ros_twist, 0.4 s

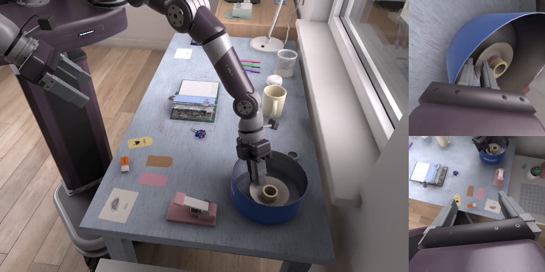R 374 -32 316, 33 60 -73, 91 -40 8, 94. L 649 300 32, 40 -5 -92, 91 -13 40, 20. Camera 1008 -173 706, -59 45 -67, 60 80 1

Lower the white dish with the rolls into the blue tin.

right_twist: {linear: {x: 0.000, y: 0.000, z: 0.000}, angular: {x: 0.00, y: 0.00, z: 0.00}}
right_gripper: {position: 0.094}
left_twist: {linear: {x: -0.016, y: 0.003, z: 0.054}, angular: {x: -0.01, y: -0.02, z: 0.00}}
left_gripper: {position: 0.020}
